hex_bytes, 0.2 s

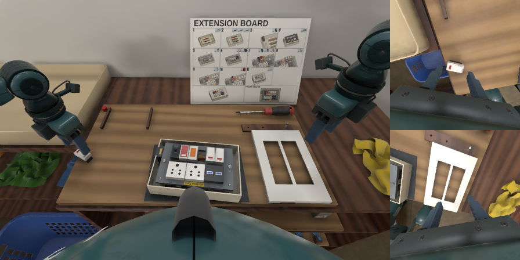R 299 343 294, 1 100 0, 87 -1 50, 60. L -327 422 314, 0 100 -1, 88 -1 -47, 59. Base. Head 0 49. Camera 506, 0 75 66, 100 0 0

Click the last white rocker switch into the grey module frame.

80080080080080080074E8057FE8A1800800800771800800800800800
